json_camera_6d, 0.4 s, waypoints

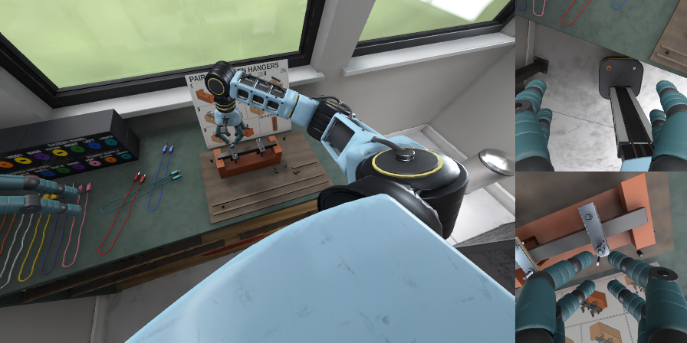R -96 -129 642, 0 52 85, -100 -2 2, 14, tips 19 -15 131, 19 15 131, -19 15 131, -19 -15 131. L -342 78 245, 0 52 85, 81 -50 31, 112, tips 19 66 131, 19 -66 131, -19 -66 131, -19 66 131. Base. Head -36 58. Camera 630, 0 -52 -85
{"right": {"position": [-0.096, -0.129, 0.642], "rotation": [-0.028, 0.854, -0.519, -1.000, -0.024, 0.016], "gripper": 0.014, "thumb": [0.019, -0.015, 0.131], "index": [0.019, 0.015, 0.131], "middle": [-0.019, 0.015, 0.131], "ring": [-0.019, -0.015, 0.131]}, "left": {"position": [-0.342, 0.078, 0.245], "rotation": [-0.592, -0.687, 0.422, 0.806, -0.504, 0.310], "gripper": 0.112, "thumb": [0.019, 0.066, 0.131], "index": [0.019, -0.066, 0.131], "middle": [-0.019, -0.066, 0.131], "ring": [-0.019, 0.066, 0.131]}, "base": [0.000, 0.000, 0.000], "head": [-0.632, 1.019]}

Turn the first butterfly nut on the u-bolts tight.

{"right": {"position": [-0.114, -0.120, 0.635], "rotation": [0.912, 0.350, -0.213, -0.410, 0.779, -0.474], "gripper": 0.014, "thumb": [0.019, -0.015, 0.131], "index": [0.019, 0.015, 0.131], "middle": [-0.019, 0.015, 0.131], "ring": [-0.019, -0.015, 0.131]}, "left": {"position": [-0.342, 0.078, 0.245], "rotation": [-0.592, -0.687, 0.422, 0.806, -0.504, 0.310], "gripper": 0.112, "thumb": [0.019, 0.066, 0.131], "index": [0.019, -0.066, 0.131], "middle": [-0.019, -0.066, 0.131], "ring": [-0.019, 0.066, 0.131]}, "base": [0.000, 0.000, 0.000], "head": [-0.632, 1.019]}
